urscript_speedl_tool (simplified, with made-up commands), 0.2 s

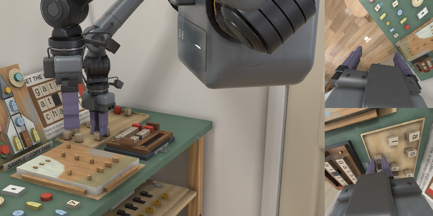R -196 551 1493, 0 100 0, -87 0 50, 19. L -180 319 956, 0 100 0, -19 0 98, 94. Base. Camera 587, 0 31 95, 100 0 0

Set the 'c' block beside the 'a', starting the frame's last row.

right: speedl(in_tool([0.001, 0.000, -0.074, 0.00, 0.00, 0.00]), a=5)
right: rq_move(255)
left: speedl(in_tool([0.000, 0.000, 0.000, 0.00, 0.00, 0.00]), a=5)
left: rq_move(0)
set_base([0.000, 0.000, 0.00])
